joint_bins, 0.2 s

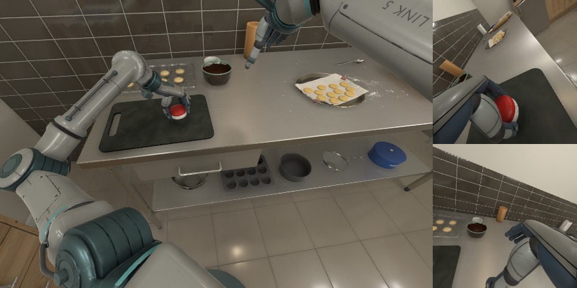R joints 131 -4 82 61 83 65 -133, 565 241 295, 11 41 -90, 95 21 22, 90, tips 15 -5 122, 21 99 120, 4 100 123, -12 100 119, -28 98 100. L joints 140 102 59 101 -55 -91 4, 465 464 56, -1 0 -100, -91 42 1, 53, tips 14 -14 122, 21 -81 123, 3 -84 123, -13 -78 119, -27 -77 107. Torso joints 722. Camera 114 45 476, 54 38 -75, 58 -82 0

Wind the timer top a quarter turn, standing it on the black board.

128 128 128 128 128 128 128 246 128 128 128 128 128 128 128 128 128 128 128 128 128 128 128 128 128 128 128 128 128 128 104 128 128 128 128 128 128 128 128 128 128 128 128 128 128 128 128
